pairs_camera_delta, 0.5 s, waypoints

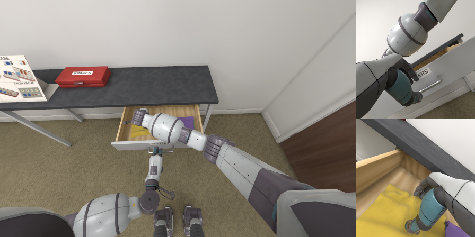R -248 18 936, -1 53 85, -11 -84 53, 76, tips 22 4 152, 30 101 155, 6 101 154. L -109 223 734, -2 -11 99, 4 99 11, 34, tips 21 -31 153, 30 -85 155, 6 -85 154. Base. Head -2 56. Camera 1478, 0 -56 -83

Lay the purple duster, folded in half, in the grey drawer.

R: position x=+0 y=+6 z=-1 rotation rx=+0.3 ry=+0.0 rz=+0.0 grip=-46 thumb thumb_x=+1 thumb_y=+30 thumb_z=-1 index index_x=+0 index_y=-18 index_z=-2 middle middle_x=+0 middle_y=-14 middle_z=-1 | L: position x=+0 y=+0 z=+0 grip=+1 thumb thumb_x=+0 thumb_y=+0 thumb_z=+0 | base forward=+0 left=+0 turn_left=+0.0 | head pan=-0.1 tilt=-0.1
